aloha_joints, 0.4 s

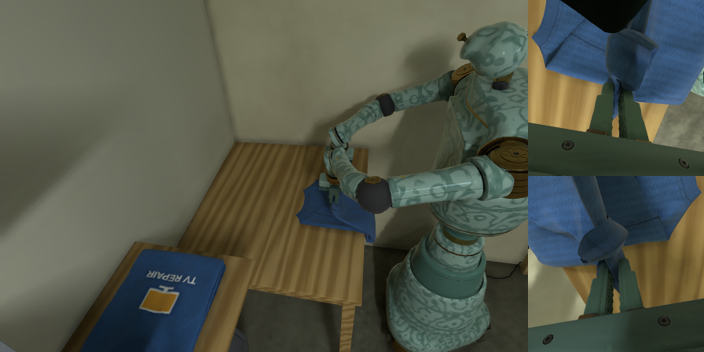R joints 63 23 -72 89 100 -130 17, 476 -140 132, 3 -21 -98, 100 -1 4, 8. L joints 87 18 -105 87 105 -78 3, 475 44 132, 4 -9 -99, -100 -1 -4, 8. Torso joints 399. Base. Camera 400 951 1042, 27 -72 -64, -96 -25 -12
[1.518, 0.314, -1.841, 1.516, 1.836, -1.365, 0.059, 0.07, 1.100, 0.396, -1.258, 1.558, 1.751, -2.265, 0.305, 0.08, 0.399, 0.000, 0.000, 0.000]

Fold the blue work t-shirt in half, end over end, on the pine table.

[1.425, 0.243, -1.812, 1.279, 1.824, -1.324, -0.115, 0.07, 1.054, 0.303, -1.213, 1.318, 1.564, -2.123, 0.074, 0.07, 0.399, 0.000, 0.000, 0.000]
